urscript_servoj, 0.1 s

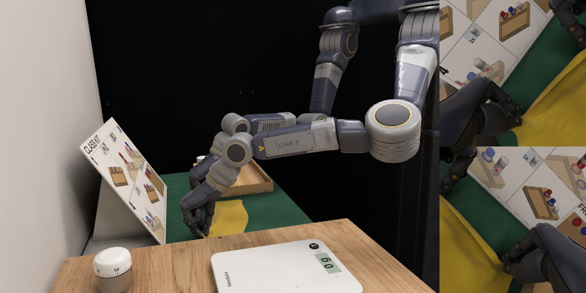R joints -29 33 11 63 -16 -60 16, 601 -11 21, -1 -1 -100, 99 10 -1, 0, tips 15 39 125, 25 48 125, 4 48 125, -10 40 58, -21 41 52. L joints 35 56 -81 60 55 -44 1, 630 170 20, -2 1 -100, -91 41 2, 0, tips 15 -39 126, 25 -49 125, 9 -52 127, -9 -40 58, -21 -40 53. Torso joints 684. Base. Camera 681 944 422, -14 -96 -24, -99 16 -7
servoj([-0.5101, 0.5822, 0.1874, 1.0949, -0.2718, -1.0529, 0.2784]) # right
rq_move(255) # right
set_thumb([0.015, 0.039, 0.125]) # right
set_index([0.025, 0.048, 0.125]) # right
set_middle([0.004, 0.048, 0.125]) # right
set_ring([-0.010, 0.040, 0.058]) # right
set_little([-0.021, 0.041, 0.052]) # right
servoj([0.6128, 0.9690, -1.4082, 1.0442, 0.9551, -0.7733, 0.0183]) # left
rq_move(255) # left
set_thumb([0.015, -0.039, 0.126]) # left
set_index([0.025, -0.049, 0.125]) # left
set_middle([0.009, -0.052, 0.127]) # left
set_ring([-0.009, -0.040, 0.058]) # left
set_little([-0.021, -0.040, 0.053]) # left
set_torso([0.684])
set_base([0.000, 0.000, 0.0000])

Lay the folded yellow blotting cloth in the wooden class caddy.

servoj([-0.5374, 0.5288, 0.1689, 1.1932, -0.3204, -1.0324, 0.3196]) # right
set_thumb([0.017, 0.061, 0.117]) # right
set_index([0.021, 0.040, 0.121]) # right
set_middle([0.005, 0.040, 0.121]) # right
set_ring([-0.010, 0.041, 0.057]) # right
servoj([0.6935, 0.9322, -1.4224, 1.1666, 0.8614, -0.7339, 0.0705]) # left
set_thumb([0.017, -0.063, 0.117]) # left
set_index([0.021, -0.041, 0.122]) # left
set_middle([0.005, -0.041, 0.121]) # left
set_ring([-0.010, -0.041, 0.057]) # left
set_little([-0.021, -0.040, 0.052]) # left
set_base([0.000, 0.000, -0.0001])
